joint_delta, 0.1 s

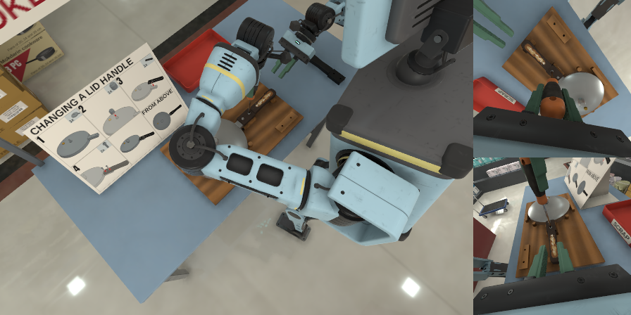R joints 67 62 -67 129 -88 37 -29, 377 -98 126, 15 83 -53, 98 -18 1, 20. L joints 107 21 -83 108 -87 98 -69, 398 42 190, 0 1 -100, -39 92 1, 33. Torso joints 478. Base. Camera 147 487 952, 20 -29 -94, -83 -56 0

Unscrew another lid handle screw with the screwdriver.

R501500500500500501500500 L500497495498498498780468 B500500500
